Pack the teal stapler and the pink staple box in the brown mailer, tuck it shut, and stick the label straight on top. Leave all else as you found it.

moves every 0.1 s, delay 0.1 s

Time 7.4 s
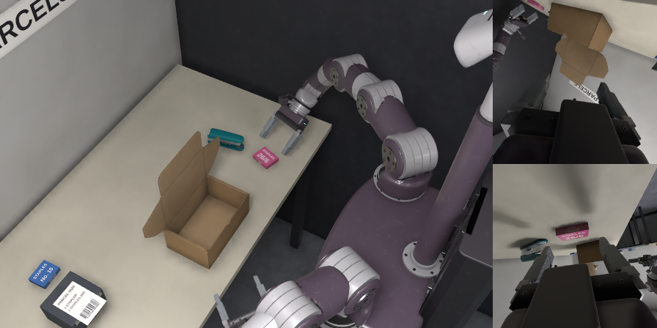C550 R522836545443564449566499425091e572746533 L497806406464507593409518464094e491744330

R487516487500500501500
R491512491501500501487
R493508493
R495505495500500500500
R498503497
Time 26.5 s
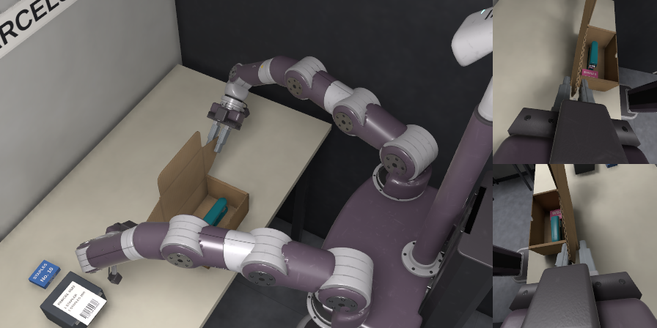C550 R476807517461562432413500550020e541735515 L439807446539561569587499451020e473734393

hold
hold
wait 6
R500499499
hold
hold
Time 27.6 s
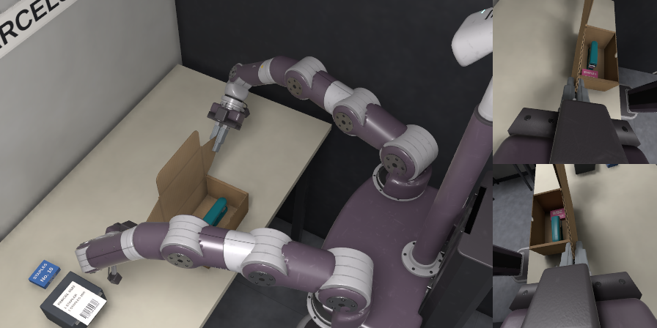C550 R476807516461562432413501550006e541735515 L439806446539561569587499451006e473734393

R501499499
R502499499500502500500 L502499500500499500500
R504499497500508501500 L505499498500491500500
R508499495500514501500 L508499496500483500500
R510499493500518500500 L511499495500480500500
R510499492500520499500 L511499496500480500500
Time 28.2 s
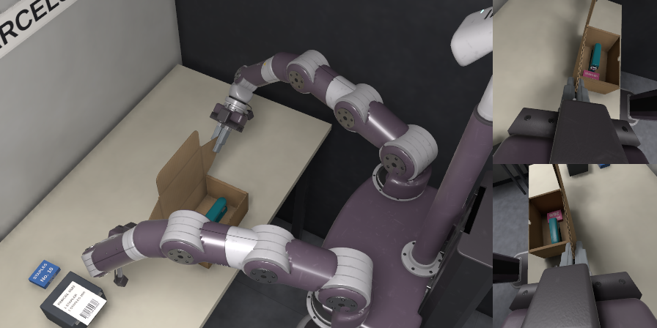C550 R478807516453561436419500559007e543728515 L440806446530561573593499462006e475727392

R509499492500520499500 L511499497500480500500
R508499491500520499500 L511499498500480500500
R507499490500520500500 L511499499499480500500
R506499489500520500500 L511499500499480500500
R505498489500519500500 L511499501500480500500
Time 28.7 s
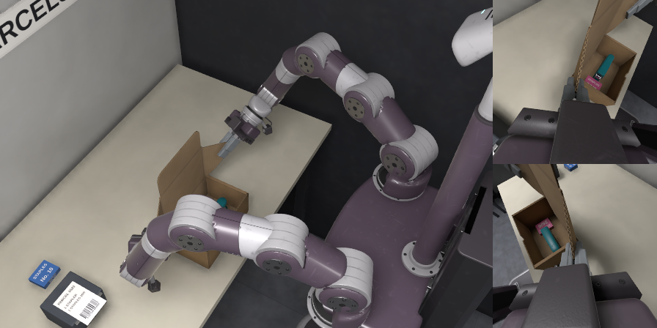C550 R482807512433562458446500584006e547712511 L446806444502561579600499498006e480712390

R504498489500519500500 L511498502500480500500
R503499488500519500500 L511498503500480500500
R503499488500519500500 L511499503500481500500
R502499488500519500500 L511499504500481500500
R500498488500519500500 L510498506500480500500
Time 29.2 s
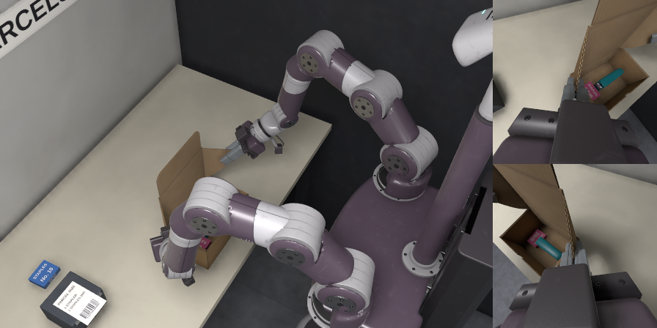C550 R484807507423562484480500598006e546705502 L451806445474562574594499534006e488705395

R499498488500519501500 L509498507500480501500
R498499488500520501500 L509499508501480501500
R498500488501519503500 L510500508502480502500
R497500487502519504500 L510500508503480503500
R497501487502519505500e491504480 L510501508503480504500e514508537
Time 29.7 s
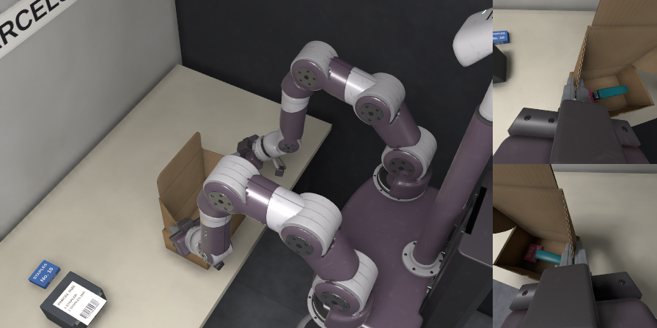C550 R485807501422561514517499599006e541704488 L457807447448561559575500566006e497704407

R496501487501520506500 L509501509504480505500
R496502487502520506500 L509501510504480505500
R496502488502518507500 L508502509505482505500
R499505490504512511500 L508505505507488509500
R503509493507504515500 L508508501509496514500
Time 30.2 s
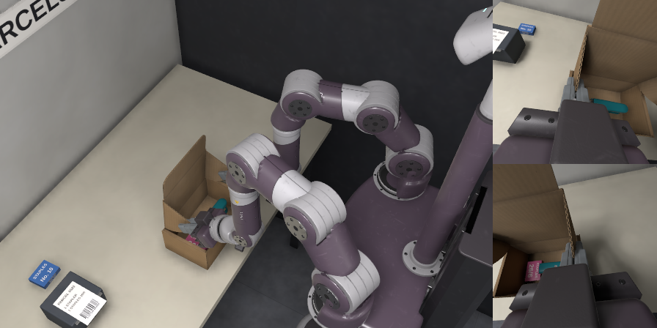C550 R485809496427554543550499586006e533709469 L461808451426554539547500588006e507709425

R504511494509500518500 L508511498510500517500
R504513495509499518500 L508512498510501518500
R504514496509499518500e477558494 L507512498510500518500
R503513496509499517500 L506512498509500516500
R502509496506499511500 L504507499506501510500
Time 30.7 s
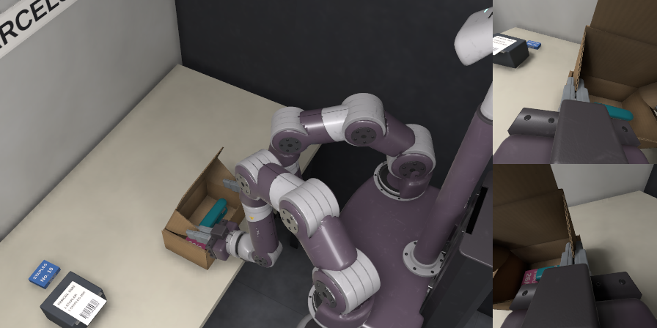C550 R487814493418524552554501584006e526732463 L465814450413524543544498590006e510733433

L503501500503501504500
hold
hold
hold
hold
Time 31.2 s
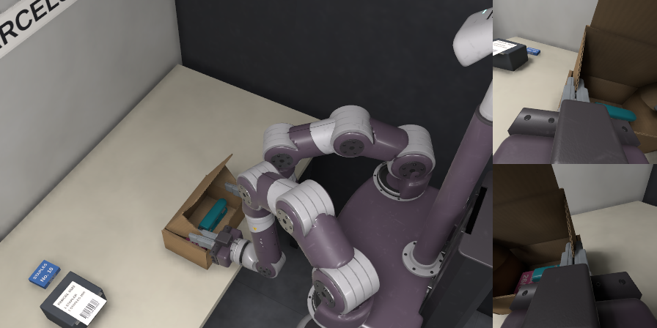C550 R488816493416514553553501585006e524741462 L466816449412514544544497590006e511741433

hold
L500498501
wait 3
R501499500500500500500
hold
R500499499
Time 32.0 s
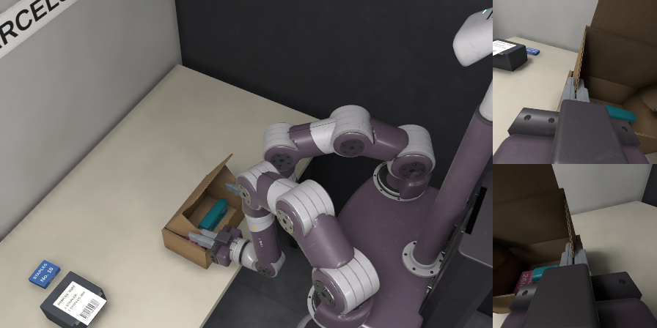C550 R489816493416515553554501584006e524741462 L465816450412514545545497589006e511741433

hold
R501499500500500500500
hold
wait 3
R500499499500500501512
hold
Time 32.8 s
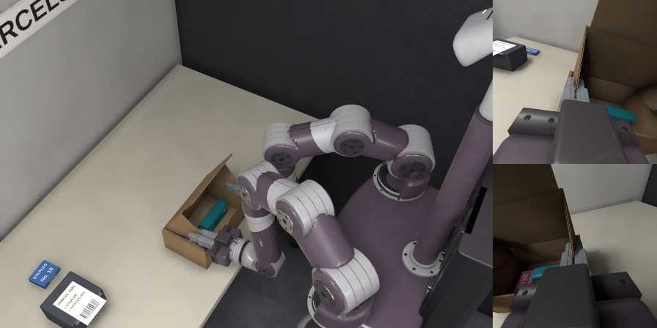C550 R489816493416515553553500585006e524741463 L465816450412514545545497589006e511741433

hold
R501499500
R501499500500500501500
R501499500499499502500e506501502
Re511499501
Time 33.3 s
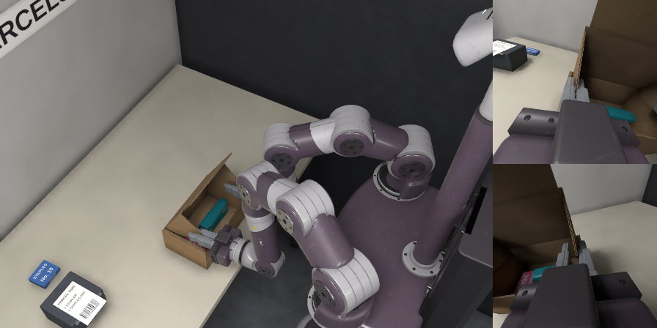C550 R489816493416514553553501585018e524741463 L465816450412514545545497589006e511741433

hold
hold
R503498498
R516492489e520492489
R528483482501497498509e526483486
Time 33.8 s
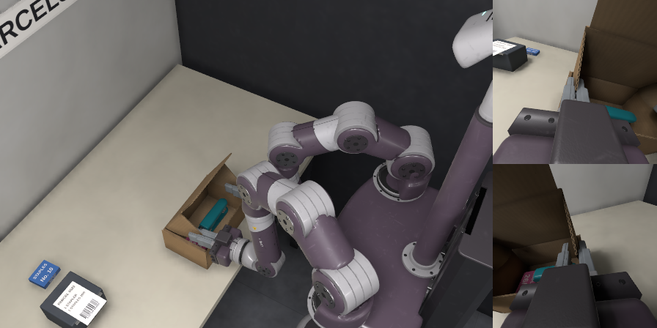C550 R490816492416514552553502585018e527741463 L465816450412514545545497589006e511741433

R527467489503487492500
R517453501504476486509
R511446510504470483500
R508442512504468483509
R505439510505466483500
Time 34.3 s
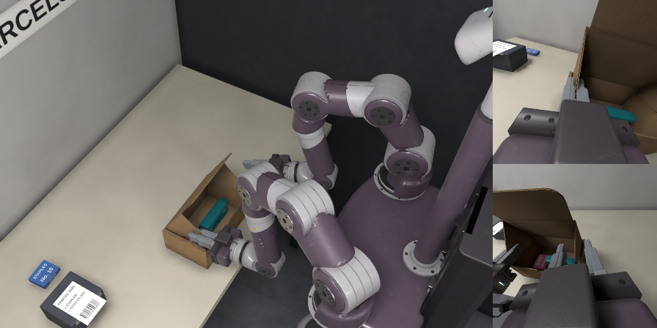C550 R499796491408530523521490597046e541715478 L465816450412514545545497589006e511741433

R501441507505466483509
R489447501506467482500
R476456495507468481509
R461472487507469481500
R452489481506469481500
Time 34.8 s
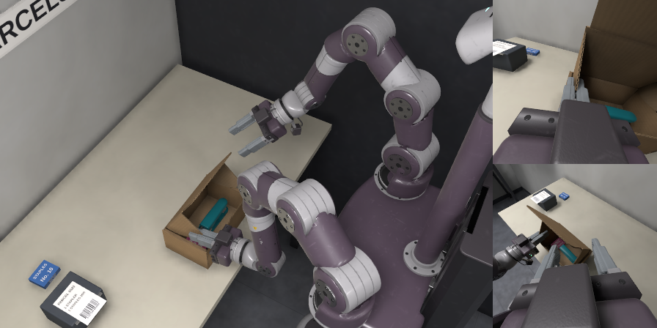C550 R493769491423558476460485590063e566678484 L466816450412514544545497589006e511741433

R448503477506469482500
R451513478506470483500
R463523483505474485500
R479529490504479488500
R500527490502488493500
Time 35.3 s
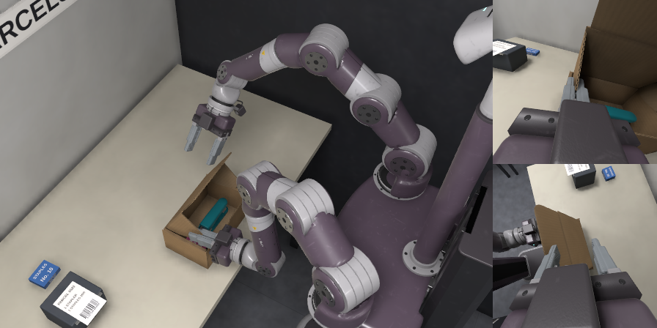C550 R469775481464580452418497557063e545688484 L465816450412514545545497589006e511741433

R515520488
R518513489
R514511492500500500500
R510513494
R507514495
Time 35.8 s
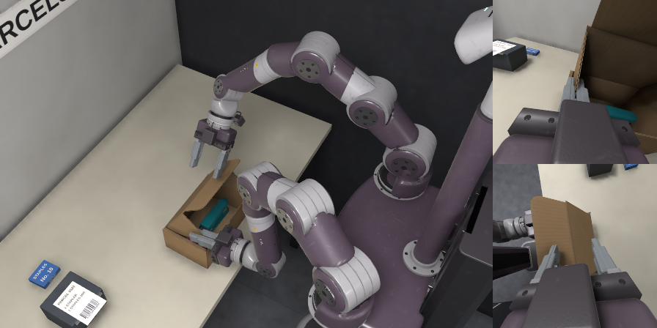C550 R474784477471582451414500551063e540693484 L466816450412514545545497589006e511741433

R507515495
R507515495
R507516495
R506516496
R503516497
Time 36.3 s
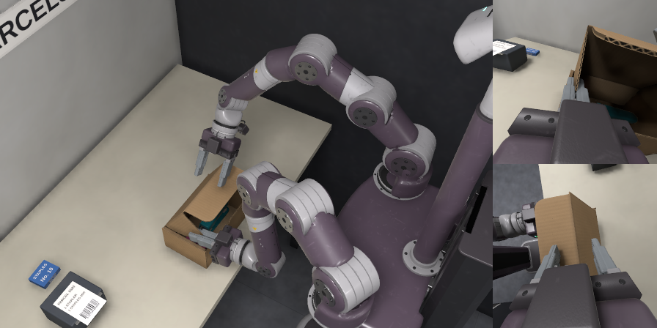C550 R477791476471582451414500551063e539694484 L466816450412514545545497589006e511741433

R501516498
R499515500
R497515502500500501492
R495513503
R494512503501500501485
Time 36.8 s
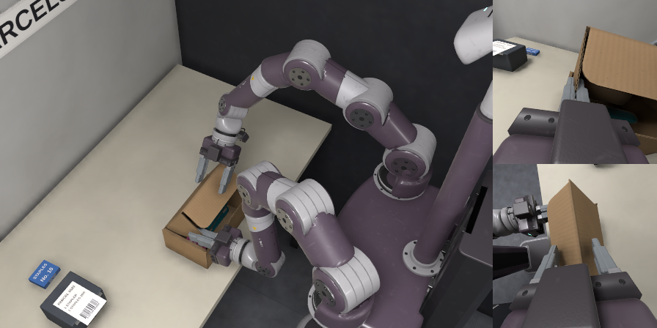C550 R477798476471582450414500551056e536699486 L465816450412514545545497589006e511741433

R494511504501500500500
R495511503
R495510503
hold
R497509502
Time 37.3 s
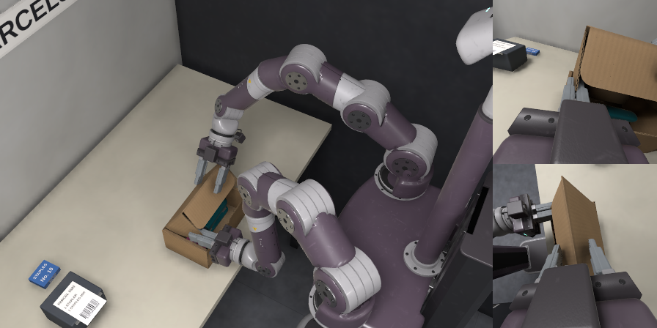C550 R475800477472582450414502550052e534703487 L465816450412514545545497589006e510741433

hold
L500499500
hold
L501499499
hold
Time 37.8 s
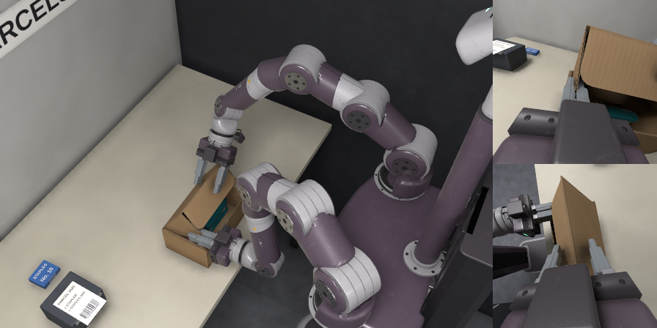C550 R474801477472582450414502550052e534704487 L465817450412514545545497589006e510742433

L500500500
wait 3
R499506500
L500500500
hold
hold
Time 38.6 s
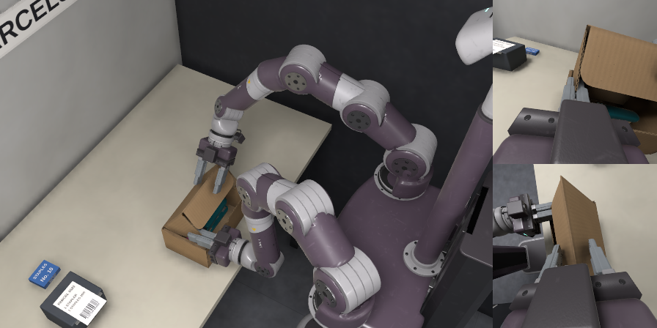C550 R474801477471582450414500550052e534704487 L465817451411513544544497589006e510742433

hold
L501498500500500500512
hold
L502500499
L516496491
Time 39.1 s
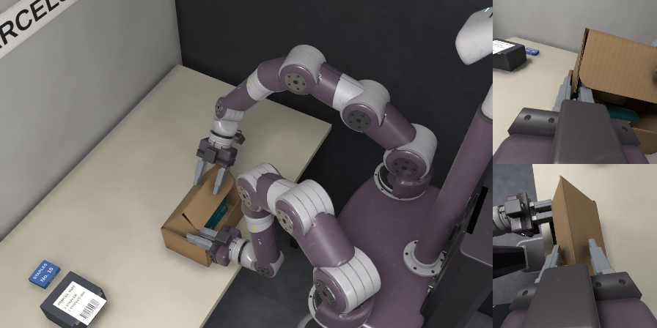C550 R474802477471582451414499550053e534704487 L465817451411513545545497589018e510742433

L537491479
L530488469
L504491464499500501506
R502506497502500505500 L475499463489502505500
R506511494506500512500e502498499 L458507463476505511506e440503440
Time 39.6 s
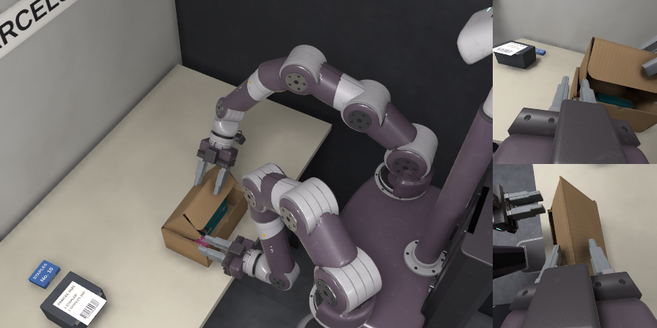C550 R474802477470582451414499550052e534704487 L473813438412514545545499589024e512741432

R510515492509500517500e504495497 L451510462467508515500e441502426
R512516492511500518500 L450510461463509517507
R512517493511500517500 L450511461461510518500
R511517494510500517500 L449511461461510517506
R511518495510500517500 L449511461461509517500
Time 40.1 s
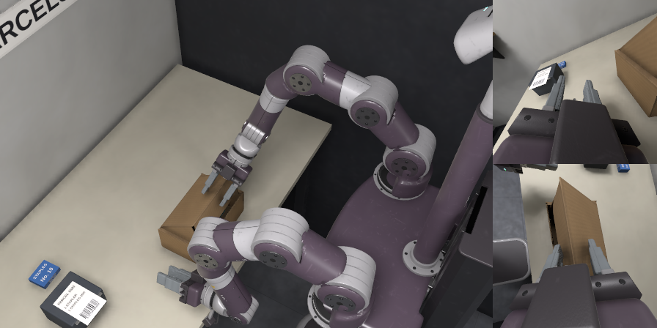C550 R479810474446576464419465547051e537702484 L447819419414517548548562563044e486742397

R509518496510500517505 L450510462462509517500
R508514498505500508500 L450511462462509517500
R506505499498499495510 L451510463463508516500
R507501498494499487500 L456509470469506513500
R507499498492500485509 L465506481480504508500
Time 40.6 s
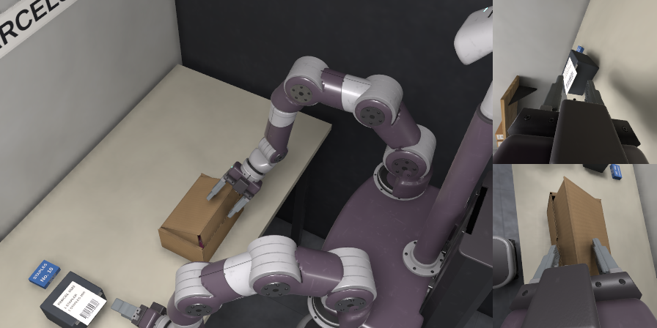C550 R482816472438572469423453543066e537709483 L420825399416524549527596501044e480743372

R508500497492500485500 L478503491490502503500
R508500497492500486500
R508504497494500490500
R508508497496500493500
R507512497 L501498501
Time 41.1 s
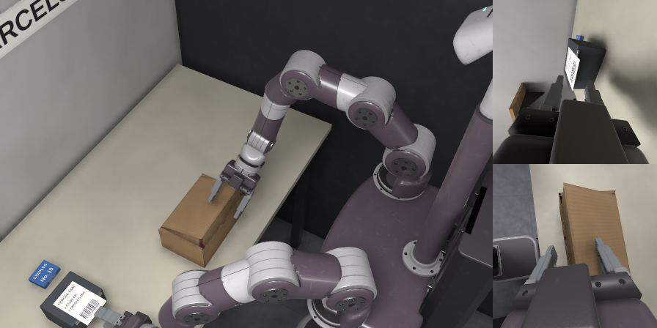C550 R485817471455580460415476548076e535706485 L412827395416526548523597487044e478745369

R506513497499500498503
R505514498
R503512499
R502510500
R502507500
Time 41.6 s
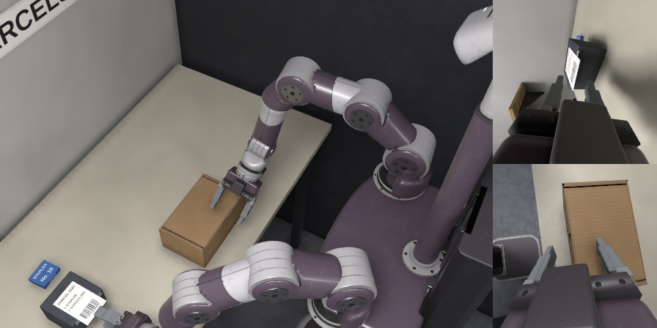C550 R487823470457580459415479548079e533711485 L412827396416526548523597488044e478745369

R502504500
R502504500
hold
hold
hold
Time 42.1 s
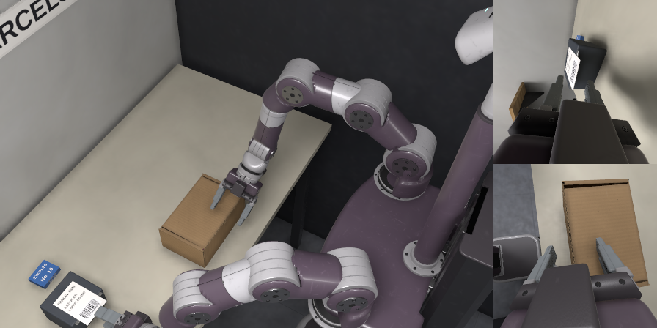C550 R487824470456580459415477548079e533712486 L412827395416526548523597488044e478745369

R501492499 L494500507499500501500
R499480500499500498484 L488501513
R491473508498500499500 L486500514
R487476518496500498460 L488499510500500500482
R480483529493500496463 L490498507
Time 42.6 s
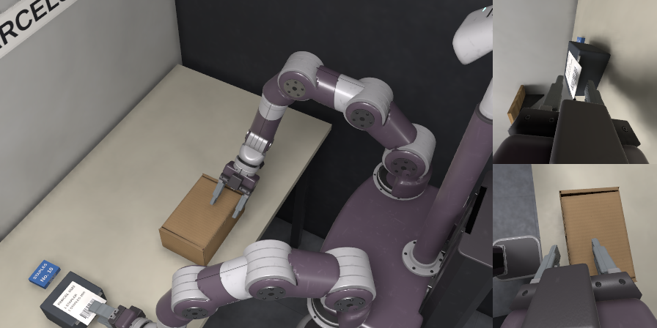C550 R485817472457580458415480548049e534707485 L407827400416526548522597487044e478747372

R476493536491500494466 L493499505500500500467
R475498538490500494500 L496499503
R477498535491500495500
R482498528493500496500
R487499521494500497500
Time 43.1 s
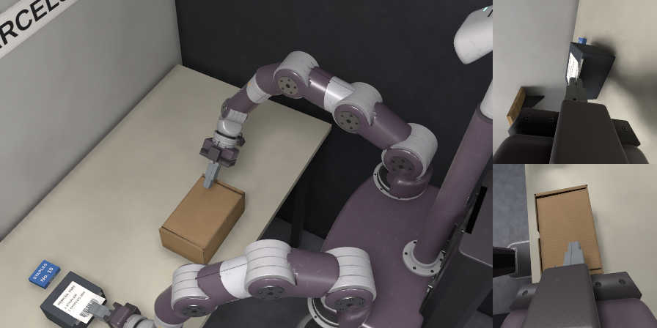C550 R472813489465576445413496549000e533716497 L404827401416526548522597487000e477748374

R493499512
hold
hold
R501500499500500500500
hold
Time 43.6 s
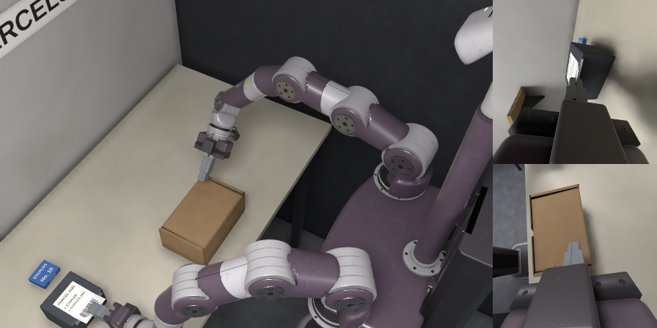C550 R470813493467574442413499549000e532723500 L404827401416525548522597487000e477748374

hold
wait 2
L499486502
L501472503
L509461509
L520461516
